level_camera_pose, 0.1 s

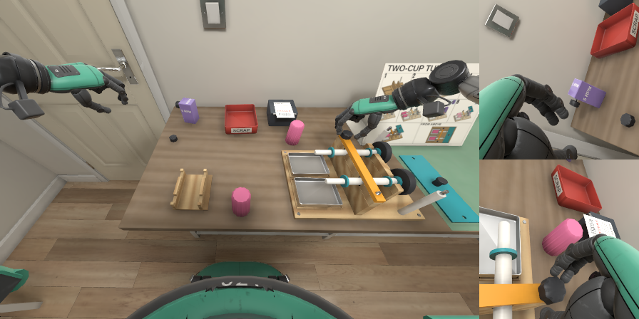R 361 358 397, -1 100 0, -85 -1 52, 38, tips 15 20 124, 24 74 126, 6 73 125, -10 40 66, -21 39 59. L -349 252 397, -7 91 41, -69 25 -68, 32, tips 15 -23 124, 23 -70 125, 6 -70 125, -10 -40 66, -22 -39 59. Base. Head 0 46. Camera 494, 0 78 62, 100 0 0
R590589349499600500415499552038t500500500i500500500m500500500r500500500l500500500 L413563349493591541431525432032t500500500i500500500m500500500r500500500l500500500 B500500500 E500500

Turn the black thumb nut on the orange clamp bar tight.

R590590349499600500400499504038t500499501m500499500 Lm500501500
